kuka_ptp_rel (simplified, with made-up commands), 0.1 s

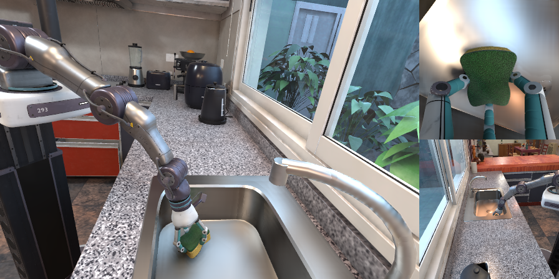R joints -11 105 37 22 50, 559 94 791, 28 5 -96, 74 -65 18, 48, tips 0 -33 123, 26 15 124, -24 14 124. Torso joints 821. Camera 779 -320 1320, -39 84 -39, 88 46 10

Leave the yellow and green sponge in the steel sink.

PTP_REL {A1 0.08, A2 0.96, A3 -1.90, A4 0.94, A5 -0.08}
GRIP(34.4)
